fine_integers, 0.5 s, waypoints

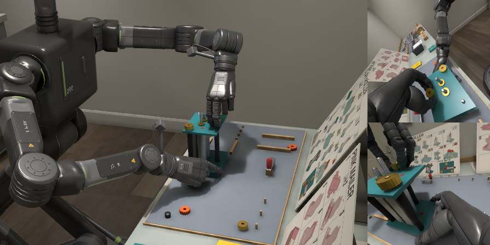R 490 -47 26, 0 76 -64, 100 1 0, 66, tips 16 -8 124, 16 102 125, 6 45 63, -10 43 56, -22 42 51. L 525 6 169, 0 1 -100, -6 100 1, 23, tips 17 -28 124, 24 -66 125, 6 -66 125, -10 -40 59, -22 -40 54. Base. Camera 895 -1253 821, -31 84 -45, 94 32 -6
49042,-4746,2621,-16941,-17127,-7914,6629,1561,-770,12415,1565,10209,12458,623,4509,6280,-984,4264,5583,-2179,4211,5073,52471,557,16858,932,-31389,-149,2299,1723,-2785,12429,2410,-6583,12540,586,-6585,12497,-969,-3969,5885,-2167,-4020,5355,0,0,0

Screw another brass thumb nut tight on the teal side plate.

48995,-4689,2552,-16912,-17123,-7890,5140,1504,1880,12703,1601,7668,12835,626,4432,6345,-996,4290,5579,-2113,4130,5120,52229,531,16852,16310,-26766,-86,2425,1583,-2836,12416,2408,-6618,12550,584,-6617,12504,-974,-4018,6233,-2100,-3971,5663,9,-10,2
